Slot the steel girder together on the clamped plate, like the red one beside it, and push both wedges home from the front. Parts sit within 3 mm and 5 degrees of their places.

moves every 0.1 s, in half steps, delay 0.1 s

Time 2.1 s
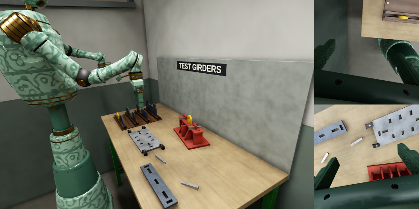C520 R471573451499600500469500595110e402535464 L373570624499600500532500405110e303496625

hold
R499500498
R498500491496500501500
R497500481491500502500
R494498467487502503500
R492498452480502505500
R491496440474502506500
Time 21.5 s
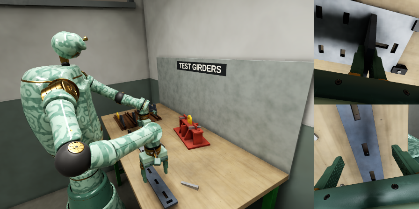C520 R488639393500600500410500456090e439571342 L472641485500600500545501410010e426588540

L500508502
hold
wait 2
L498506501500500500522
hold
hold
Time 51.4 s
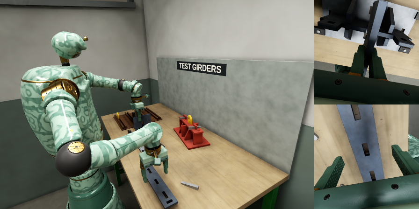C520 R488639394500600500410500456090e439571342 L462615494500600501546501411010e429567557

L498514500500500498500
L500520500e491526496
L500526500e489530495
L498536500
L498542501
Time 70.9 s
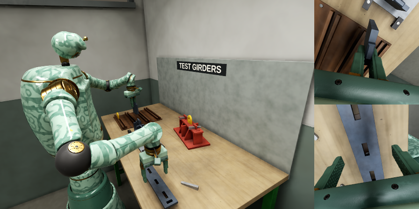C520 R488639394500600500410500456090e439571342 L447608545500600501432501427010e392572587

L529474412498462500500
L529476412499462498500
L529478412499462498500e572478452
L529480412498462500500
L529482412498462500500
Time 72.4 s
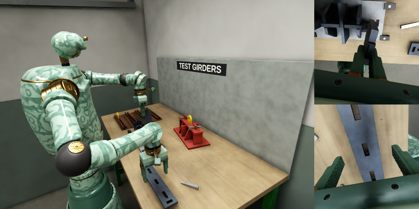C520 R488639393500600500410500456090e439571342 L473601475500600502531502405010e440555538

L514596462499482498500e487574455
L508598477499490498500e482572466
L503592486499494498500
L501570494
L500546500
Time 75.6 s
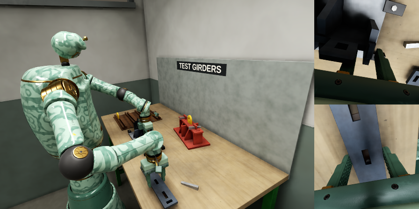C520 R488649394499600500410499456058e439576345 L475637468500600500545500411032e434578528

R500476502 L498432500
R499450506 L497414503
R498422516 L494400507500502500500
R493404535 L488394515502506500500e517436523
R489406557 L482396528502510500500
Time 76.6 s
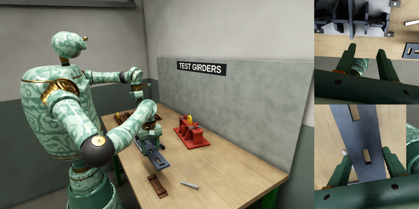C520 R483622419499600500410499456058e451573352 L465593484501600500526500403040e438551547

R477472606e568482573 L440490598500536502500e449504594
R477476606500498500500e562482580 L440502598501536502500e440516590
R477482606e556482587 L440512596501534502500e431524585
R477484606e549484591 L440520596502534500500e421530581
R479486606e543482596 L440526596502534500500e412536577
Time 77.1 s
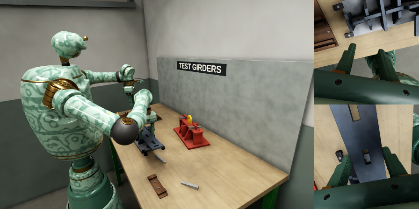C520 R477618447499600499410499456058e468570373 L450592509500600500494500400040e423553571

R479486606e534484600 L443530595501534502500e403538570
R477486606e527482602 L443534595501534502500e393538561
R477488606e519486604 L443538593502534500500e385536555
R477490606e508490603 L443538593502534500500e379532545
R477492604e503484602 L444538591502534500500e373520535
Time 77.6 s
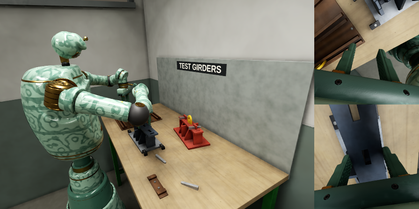C520 R471616475499600499410499456058e476566401 L435601534500600500463500407040e396563589

R478492600e496484596 L444540591500534500500
R481498580e490492578 L444540589500532500500
R488502555e489500551 L444538589502532500500
R493502529502498500500e491504527 L445538587502534500500
Re498502510 L445538587502534500500
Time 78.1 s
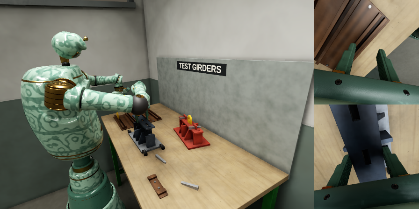C520 R467618496500600499410499456058e474564424 L419611559500600499437500423040e360561596

L447538587500534500500
L449538586500534500500e461388490
L449540586500532500500e468416488
L450540582500530498500
L458536566500526498500
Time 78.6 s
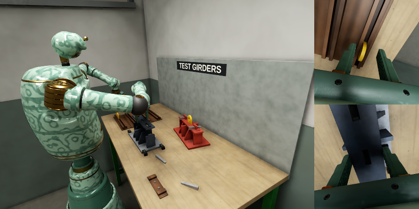C520 R467618496499600500411499455058e473565425 L405623583499600500416499445040e344533595

L471528542500518500500
L484518523500510500500
L494508509
hold
hold
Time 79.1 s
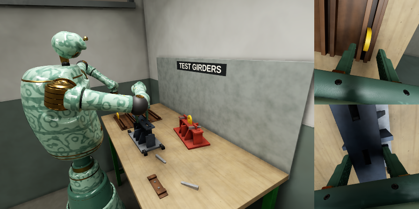C520 R467618496499600500411499455058e473565425 L400628591500600500410500455040e343529593

hold
hold
L499498498
L499498496
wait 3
R497496495
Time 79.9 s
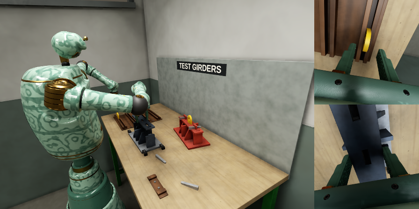C520 R467618496499600500411499455058e473565425 L400628591500600500411500455040e343529594

R498502491502502499500
R498508491
R499510496
R499516498
R498518500e500504502
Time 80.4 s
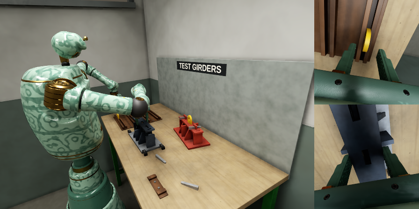C520 R467622495500600501410500456058e473567423 L400628591500600500411500455040e343529594

R498518500e500500502
R498516500e500498502
R499514498e500502502
R499512498e500506502
R500506498e499504504
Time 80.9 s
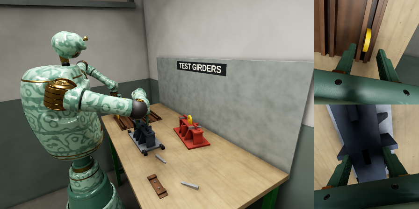C520 R466628495500600501410500456058e473569423 L400628591500600500411500455040e343529594

R500502500e500502502
R498498500
hold
hold
L498512501
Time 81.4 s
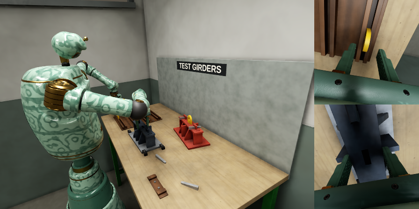C520 R467629495499600500410500456058e472570423 L400628591500600500411500455040e343529593

L497528503
L497546503502498500500
L498556501
L498548500
L500532500500500498500
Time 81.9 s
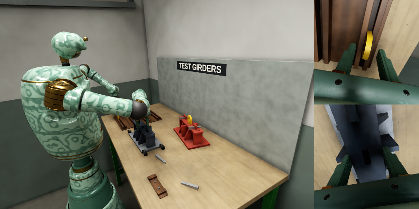C520 R466629495499600500410500456058e472570423 L399639591499600500411500455040e344536595

L500516498
hold
hold
L498498500500500500460
hold
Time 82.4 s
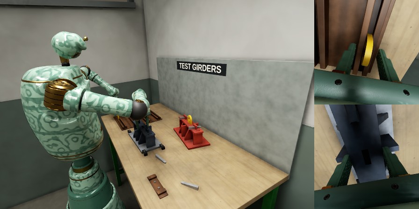C520 R466629495500600500410500456058e472570423 L399642591500600501411500455040e345539595

hold
hold
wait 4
L500498502
hold
hold
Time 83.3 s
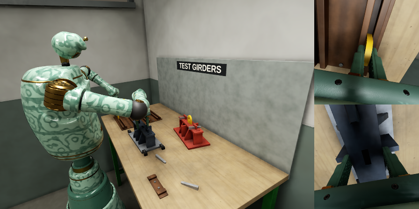C520 R466629495499600500410500456058e472570423 L399642592500600500411500455010e345539595

hold
R500504500500500500522 L498482500
R500502500 L500466498
R498486500 L504452493
R501468494500500500465 L511442482
R512460476500498500500 L527442458
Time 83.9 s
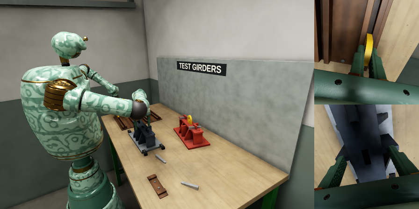C520 R466629495499600500410500456080e473569423 L400636591500600501411500455010e344535595

R526460455500494500500 L544446433
R540476432500490500500 L554454419
R551494414500486500500 L557460416
R555506407500486500500 L560468412
R555508407500486500500 L560472412e563624498
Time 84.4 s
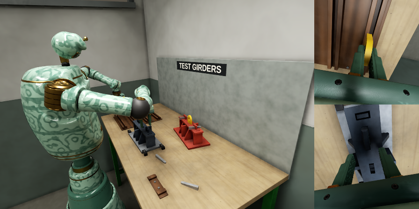C520 R475622481500600501414500450045e477563409 L412623574500600501411500455010e347543596

R555510407500486500500 L560472412e584614488
R555512407498486500535 L560472412e602592481
R555514407498486500500 L560476410
R555514407500486500500 L562478411
R555514407500488498500 L562478411
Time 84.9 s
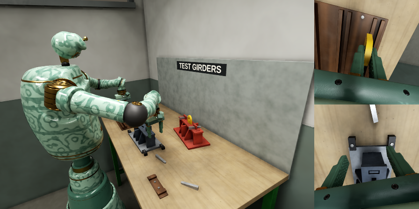C520 R490625457500600500421500438080e475561386 L428616550500600500411500455010e371570593

R553514408499488498500 L560476410
R553514406498486500500 L558476410
R554514409500486500500 L558478412e608496443
R554514409500486500500 L560478410e601496437
R554516409498486500500 L560480410e592494431
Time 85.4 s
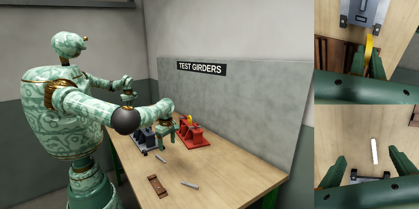C520 R505629432500600501430500429080e470559370 L445610526500600501411500455010e403573581

R554516409499486498500 L560486410
R554516409500486498500 L560494410
R553518408500486498500 L554512417
R553518408499488498465 L547530430e534532424
R551520414498488500500 L530538456
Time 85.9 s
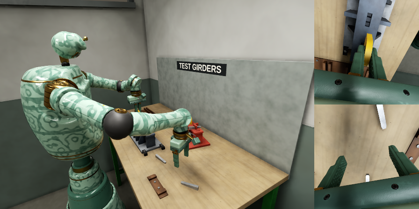C520 R520634407500600501440500420080e466558363 L462609502500600501411500455010e425571561

R546520425500488500500 L511536482
R533520444500490498500 L503522497
R519516466499494498500 L500506502
R510508486
R503502497
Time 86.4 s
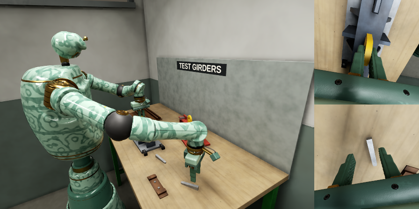C520 R531639389500600500447500415045e467560365 L466616496500600501411500455010e426578553

hold
hold
R495510497 L499506498
R491524496500502500500 L499512496
R491540496 L499516498
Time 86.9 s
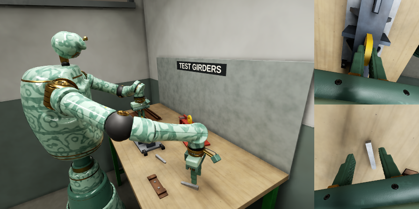C520 R531641388500600500447500415045e467561366 L466617496500600501411500455010e426578553

R495550497 L498514500
R497546497 L498514500
R498530500500500500460 L500512500
R498514500500500500460 L500510500
R498504500500500500463 L498506500
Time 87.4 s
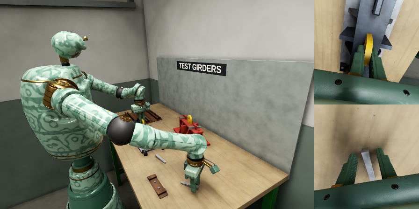C520 R530652387500600500447500415021e467567369 L466621496500600500411500455010e424582552

R500500500 L498506500
hold
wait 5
R502500500
hold
hold
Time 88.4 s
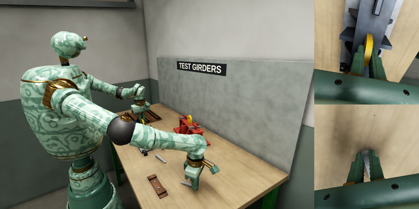C520 R530652387500600500447500415011e467567369 L466621496500600500411501455010e424582552

hold
R500486502 L498508500500502500522
R497472503500496500500 L498504500
R491466510500484500500 L498486500500500500500e504496501
R483470518500474500500 L500462502500500500508e513478505
R478476523500466500500 L500442508e519456515
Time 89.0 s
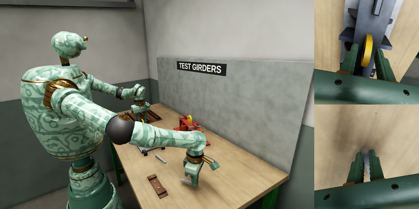C520 R529647388500600500451500413011e466564366 L466620496500600501411500455032e424582552

R477480525500462500500 L503432521e516444525
R475484527500462500500 L511446554e498456541
R475486525500464500500 L518464589e478474554
R475488527500464500500 L522478609e467488557
R475488527500462500500 L523486611e464494553
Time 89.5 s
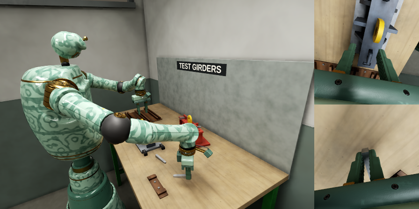C520 R523643395501600500483500401011e465561362 L469606507500600500411500455040e425571561

R475490525500462500500 L523490609e466496545
R477490525500462500500 L522490609e468498537
R477490527500462500500 L522492609e470490536
R475490527500464500500 L523494609e473484534
R475492525500464500500 L523494611e479488526
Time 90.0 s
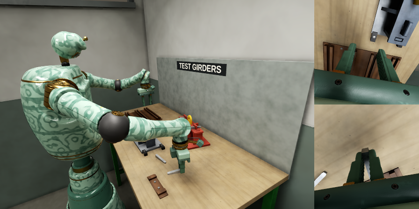C520 R517640402501600500519500402011e464558360 L474604537500600500411499455040e416570573

R477492525500462500500 L523496609e483498516
R477490525500462500500 L523500605e490502508
R475492525500462500500 L521504596e496504501
R475492525500462500500 L515510572
R475492525500464500500 L507514543
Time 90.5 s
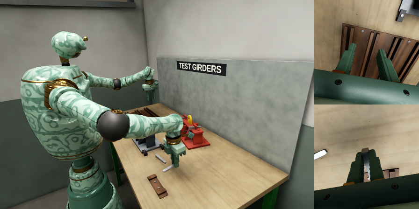C520 R510638409501600500552499415011e464557359 L480603566500600499411499455040e412568577

R477492527500464500500 L503508519
R477492527500462500500 L501502504
R475492525500462500500
R475492525500464500500
R475490525500464500500
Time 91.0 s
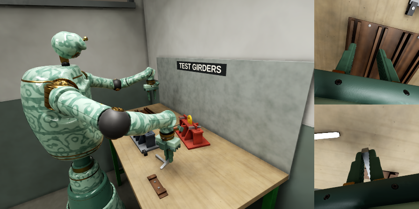C520 R504636416502600501578499438011e465555360 L481605572500600500411500455040e412569576

R477490525500462500500
R475492525500462500500
R475492527498462500500e510488511
R475492527498462500500e511488513
R477492525500464500500e508492510
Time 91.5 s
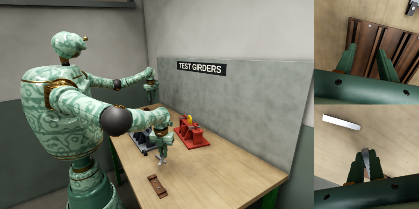C520 R498634423502600501595498470011e466553362 L481605572500600500411500455040e412570576

R477492525500464500500
R475492525500462500500
R475492525500462500500
R477490525498464500500
R477492525498464500500
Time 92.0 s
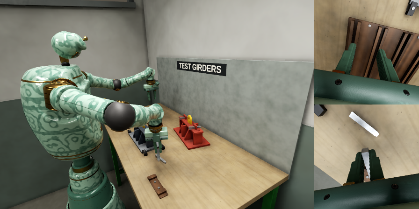C520 R491632430502600501600498505011e468552365 L481605572500600500411500455040e412569576

R475492527500462500500
R475490527500462498500
R475490527500462498500
R475492525498462500500
R477492525498462500500
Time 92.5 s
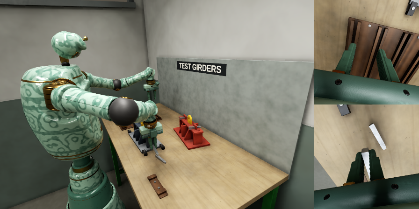C520 R485630437503600501592497539011e471550369 L481605572500600500411500455040e412569576

R477492525500464500500
R475492525500464500500
R475492525499462498500
R475492525499462498500
R477492527498462500500
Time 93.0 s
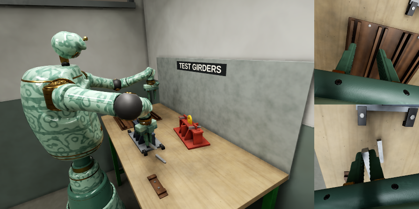C520 R478628443503600501573497569011e474548375 L481605572500600500411500455040e412569576

R475492525500464500500
R475490525500464500500
R477490525498462500500
R477492525499462498500
R475492525499462498500
